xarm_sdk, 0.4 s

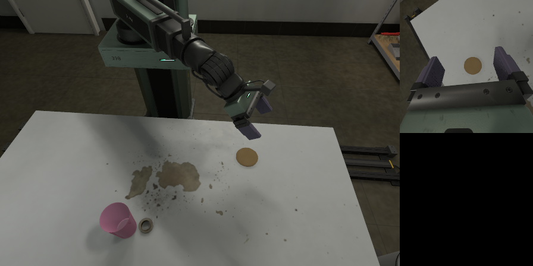R 458 455 192, 26 66 -70, 93 -36 0, 94. Camera 872 346 664, -60 -8 -79, -10 99 -3
arm.set_servo_cartesian([458.3, 455.1, 192.2, 179.9, -45.4, 68.8])
arm.set_gripper_position(850)

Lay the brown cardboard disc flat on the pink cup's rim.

arm.set_servo_cartesian([458.3, 455.0, 145.9, 179.9, -46.4, 68.8])
